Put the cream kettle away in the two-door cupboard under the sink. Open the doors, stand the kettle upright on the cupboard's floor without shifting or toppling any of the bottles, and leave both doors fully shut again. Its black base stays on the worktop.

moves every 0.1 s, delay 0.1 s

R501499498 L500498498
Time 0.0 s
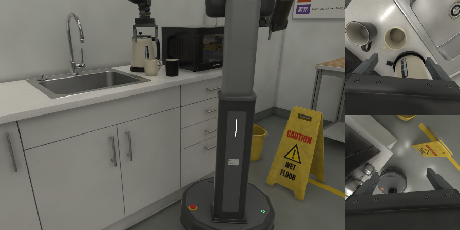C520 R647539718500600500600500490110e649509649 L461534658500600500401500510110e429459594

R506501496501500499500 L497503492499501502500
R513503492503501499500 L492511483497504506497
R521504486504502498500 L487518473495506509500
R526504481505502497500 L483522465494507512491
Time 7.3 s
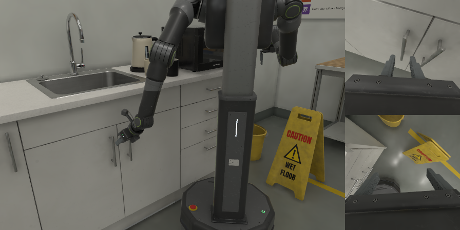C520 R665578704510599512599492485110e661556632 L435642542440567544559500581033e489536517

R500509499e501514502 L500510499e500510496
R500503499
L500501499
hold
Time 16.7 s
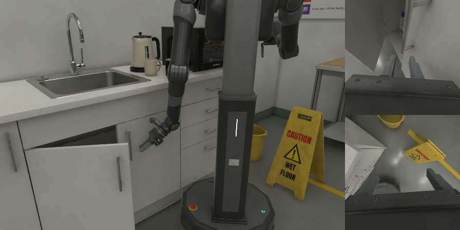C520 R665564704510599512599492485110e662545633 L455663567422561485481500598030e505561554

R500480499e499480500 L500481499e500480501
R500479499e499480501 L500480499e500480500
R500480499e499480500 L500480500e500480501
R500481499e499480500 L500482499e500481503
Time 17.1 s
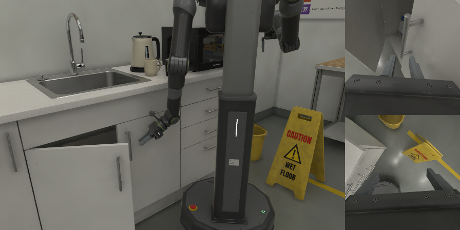C520 R665556704510599512599492485110e662536633 L455655567422561485481500598030e505552554

R499484499e498482499 L500486500e500483508
R499490499e498487499 L500491499e500489508
hold
hold
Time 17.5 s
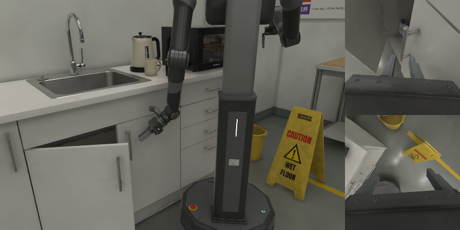C520 R665550704510599512599492485110e661529632 L455648567422561485481500598030e505545556

hold
hold
hold
L491501498
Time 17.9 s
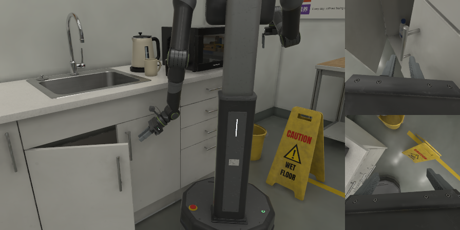C520 R665550704510599512599492485110e661529632 L455648567422561485481500598030e505545556

L482503497
L479503496
L480503495
R500499499 L480502496
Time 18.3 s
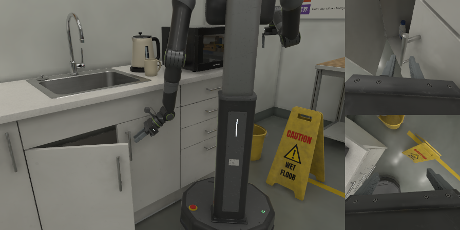C520 R665550704510599512599492485110e661529632 L448649565422561485481500598030e502545559

L482502497
L484502496
L488502497
L493501498
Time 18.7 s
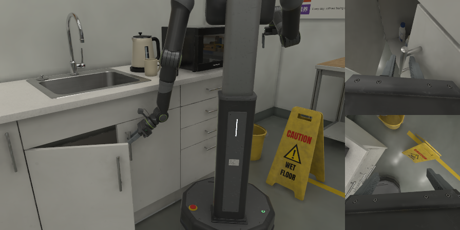C520 R665550704510599512599492485110e661529632 L441650564422561485481500598030e497546564

hold
hold
L500500499500500500470
L500500499
hold
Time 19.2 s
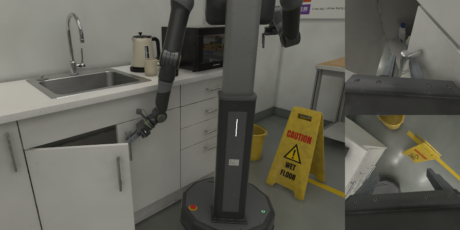C520 R665550704510599512599492485110e661529632 L439651564422561485481500598030e496546566

hold
hold
hold
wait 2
L506499493500498500500
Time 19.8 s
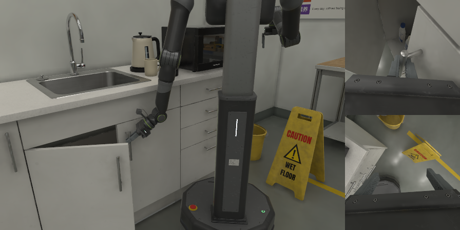C520 R665550704510599512599492485110e661529632 L439651564422561485481500598012e496546566

L511499487500495500500
L517499482500493500500
L521499478500491500500
L528499475500489500500
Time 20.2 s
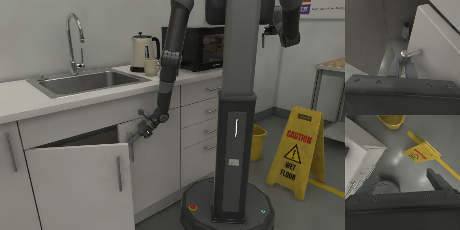C520 R665550704510599512599491485110e661529632 L443651560424562481475500597012e498546563

L532499473500488500500
L536499473500487500500
L537499475500487500500
L539499476500487501500
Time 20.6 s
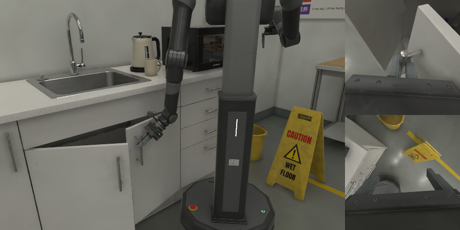C520 R665550704510599512599492485110e661529632 L457651549429562467458500591012e505545558

L540499478500486501500
L540499480500486500500
L541499482500486500500
L543499484500486500500
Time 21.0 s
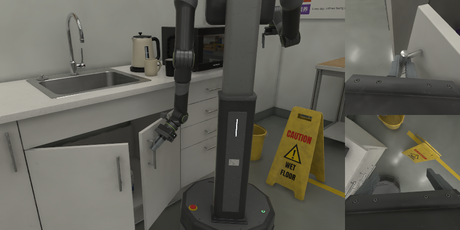C520 R665550704510599512599492485110e661529632 L475651540437562453440500580012e512545555

L544499486500486500500
L543499489500486501500
L542499491499487501500
L535499494500489500500
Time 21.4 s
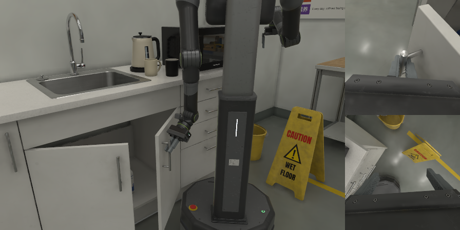C520 R665550704510599512599492485110e661529632 L494651535448562441425500566012e520545555

L526499495500492500514
L513499497500495500500
L504499497
hold
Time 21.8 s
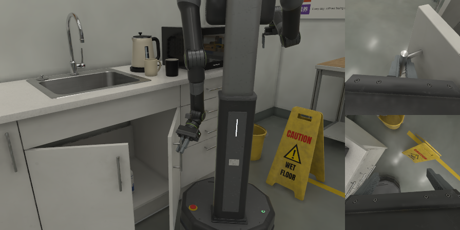C520 R665550704510599512599492485110e661529632 L506651534456562435417500556012e525545557

L499500498500500500500
hold
hold
hold
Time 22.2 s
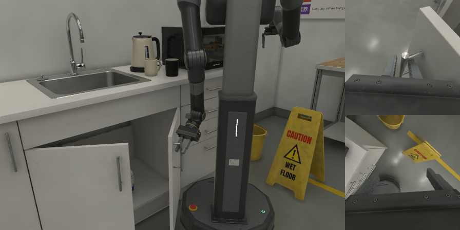C520 R665550704510599512599492485110e661529632 L506651533456562435417500556026e525545557

hold
hold
L505498508
L511497516
L515496520
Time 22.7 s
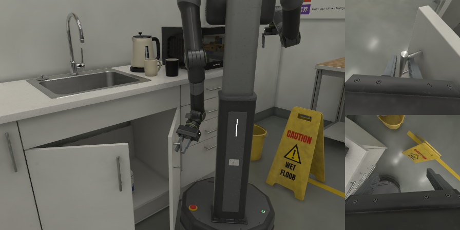C520 R665550704510599512599492485110e661529632 L507650535456562435417500556026e525545557

L515496521499499499500
L516496517497496495500
L517496513496492490500
L517496510495491487500
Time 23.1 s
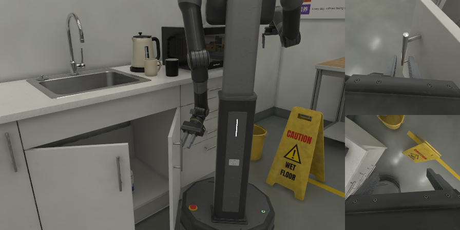C520 R665550704510599512599492485110e661529632 L514648543460562432416504554026e528545559

L516495508495491486500
L516492508497491485500
L516489509498491485503
L515484509498492484500
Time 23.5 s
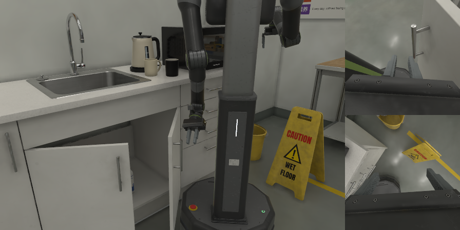C520 R665550704510599512599492485110e661529632 L521646547480563425412523542026e526545558

L513480510499493484500
L509476509502493484500
L504473508504493484500
L497468509506495484500
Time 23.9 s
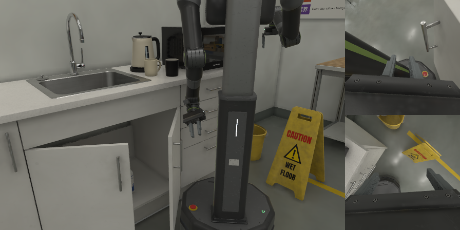C520 R665550704510599512599492485110e661529632 L527637553507564424417547531029e523543551

L490462510508497485503
L485458512510499487500
L482456514512501490500
L481457516512503492500
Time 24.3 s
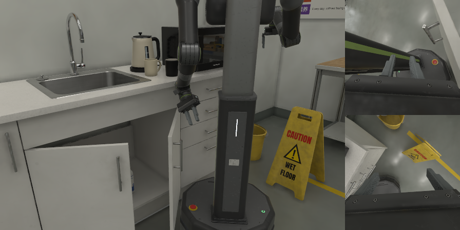C520 R665550704510599512599492485110e661529632 L524620558526569433428560534032e515536539

L480458519511504492503
L479459522511506493500
L478460524510508494500
L478461526510509496500
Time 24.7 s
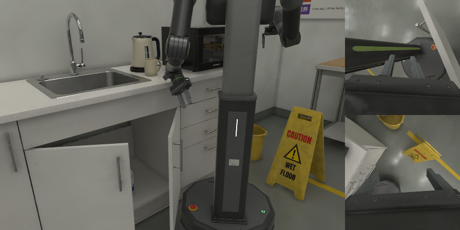C520 R665550704510599512599492485110e661529632 L517604565531576443437561548035e502529531

L478463528511510497500
L477465531510512497500
L476468534510513498504
L477471535510514499500
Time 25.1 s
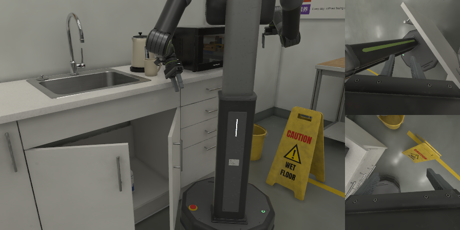C520 R665550704510599512599492485110e661529632 L506584580527584452452555568035e482524535

L477473535509515500505
L478475535509515501500
L479477535509515502500
L480479534508515503500
